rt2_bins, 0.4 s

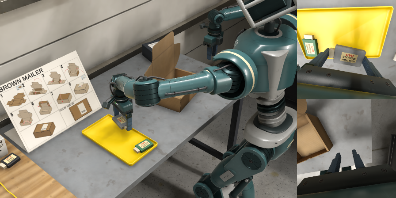R 389 -215 160, 0 0 -100, 0 -100 0, 36. L 449 381 70, 1 -1 -100, 96 -27 1, 98. Base. Camera -489 1277 1120, 54 -61 -59, -76 -65 -1

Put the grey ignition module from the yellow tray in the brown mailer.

0 128 128 128 128 128 128 172 109 83 163 129 127 90 50 128 128 128
